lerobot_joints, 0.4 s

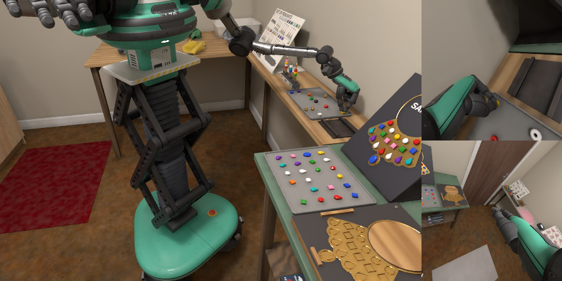R joints 66 111 -33 127 103 -76 25, 342 -378 1263, 0 0 -100, 100 0 0, 30, tips 55 104 74, 27 143 97, 5 153 102, -18 145 97, -40 123 85. L joints -1 36 13 84 30 -54 10, 452 522 828, 0 0 -100, -93 -38 0, 0, tips 15 -42 124, 17 -53 126, 6 -44 69, -10 -41 62, -21 -40 56. Torso joints 353. Base. Camera 799 -507 1334, -62 57 -55, 70 72 -4
{"right_j1.pos": 66.0, "right_j2.pos": 110.7, "right_j3.pos": -33.3, "right_j4.pos": 126.7, "right_j5.pos": 102.6, "right_j6.pos": -75.6, "right_j7.pos": 24.7, "right_grip.pos": 31, "right_thumb_x.pos": 55.2, "right_thumb_y.pos": 103.7, "right_thumb_z.pos": 74.4, "right_index_x.pos": 26.6, "right_index_y.pos": 143.1, "right_index_z.pos": 97.2, "right_middle_x.pos": 4.5, "right_middle_y.pos": 153.3, "right_middle_z.pos": 102.2, "right_ring_x.pos": -17.6, "right_ring_y.pos": 144.7, "right_ring_z.pos": 97.3, "right_little_x.pos": -39.8, "right_little_y.pos": 122.6, "right_little_z.pos": 85.3, "left_j1.pos": -1.0, "left_j2.pos": 36.4, "left_j3.pos": 13.4, "left_j4.pos": 84.4, "left_j5.pos": 30.0, "left_j6.pos": -54.1, "left_j7.pos": 10.0, "left_grip.pos": 0, "left_thumb_x.pos": 15.1, "left_thumb_y.pos": -41.5, "left_thumb_z.pos": 124.4, "left_index_x.pos": 16.9, "left_index_y.pos": -53.4, "left_index_z.pos": 125.6, "left_middle_x.pos": 6.4, "left_middle_y.pos": -43.9, "left_middle_z.pos": 69.4, "left_ring_x.pos": -9.9, "left_ring_y.pos": -41.0, "left_ring_z.pos": 61.6, "left_little_x.pos": -21.4, "left_little_y.pos": -40.3, "left_little_z.pos": 55.6, "t1.pos": 352.7, "forward.pos": 0.0, "left.pos": 0.0, "turn_left.pos": 0.0}

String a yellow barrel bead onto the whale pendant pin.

{"right_j1.pos": 66.0, "right_j2.pos": 110.7, "right_j3.pos": -33.2, "right_j4.pos": 126.8, "right_j5.pos": 102.5, "right_j6.pos": -75.7, "right_j7.pos": 24.8, "right_grip.pos": 31, "right_thumb_x.pos": 55.2, "right_thumb_y.pos": 103.6, "right_thumb_z.pos": 74.4, "right_index_x.pos": 26.7, "right_index_y.pos": 143.2, "right_index_z.pos": 97.1, "right_middle_x.pos": 4.5, "right_middle_y.pos": 153.4, "right_middle_z.pos": 101.3, "right_ring_x.pos": -17.8, "right_ring_y.pos": 144.4, "right_ring_z.pos": 97.8, "right_little_x.pos": -39.9, "right_little_y.pos": 122.6, "right_little_z.pos": 85.3, "left_j1.pos": -2.8, "left_j2.pos": 36.2, "left_j3.pos": 14.2, "left_j4.pos": 85.9, "left_j5.pos": 30.0, "left_j6.pos": -54.1, "left_j7.pos": 10.4, "left_grip.pos": 1, "left_thumb_x.pos": 15.4, "left_thumb_y.pos": -45.0, "left_thumb_z.pos": 122.7, "left_index_x.pos": 17.2, "left_index_y.pos": -49.0, "left_index_z.pos": 124.0, "left_middle_x.pos": 6.4, "left_middle_y.pos": -43.9, "left_middle_z.pos": 70.0, "left_ring_x.pos": -10.0, "left_ring_y.pos": -41.1, "left_ring_z.pos": 61.4, "left_little_x.pos": -21.1, "left_little_y.pos": -40.3, "left_little_z.pos": 55.9, "t1.pos": 352.6, "forward.pos": 0.0, "left.pos": 0.0, "turn_left.pos": 0.0}
